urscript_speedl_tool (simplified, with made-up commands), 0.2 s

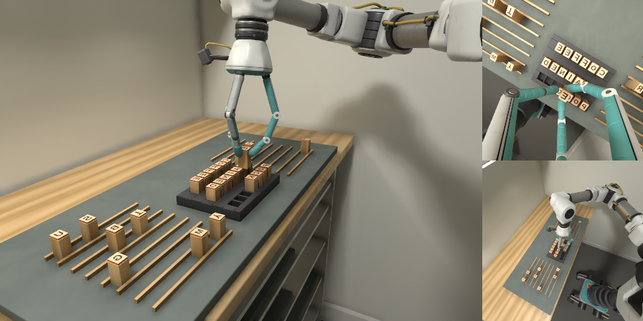R 2 221 622, -8 99 -13, 47 15 87, 19, tips 0 -15 198, 15 6 199, -15 6 199. Base. Camera 339, 0 36 93, 100 1 0

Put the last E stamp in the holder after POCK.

speedl(in_tool([-0.048, -0.069, 0.023, 0.00, 0.00, 0.00]), a=5)
rq_move(250)
set_thumb([0.000, 0.000, 0.000])
set_index([0.000, 0.000, 0.000])
set_middle([0.000, 0.000, 0.000])
set_base([0.000, 0.000, 0.00])
